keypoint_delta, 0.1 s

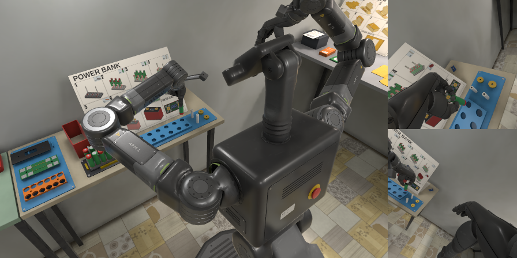R 263 422 879, 0 100 0, -56 0 83, 96, tips 15 -12 123, 21 106 124, 4 106 125, -13 107 122, -28 104 102. L -67 646 874, 0 100 0, 7 0 -100, 5, tips 15 -32 124, 16 -60 125, 7 -44 63, -10 -42 57, -22 -41 51. Base. Camera 761, -1 67 74, 100 2 0

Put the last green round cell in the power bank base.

R501500500 L475462479500500505501500495t501486496i501512496m500500500r500498499l500500500 B500500500
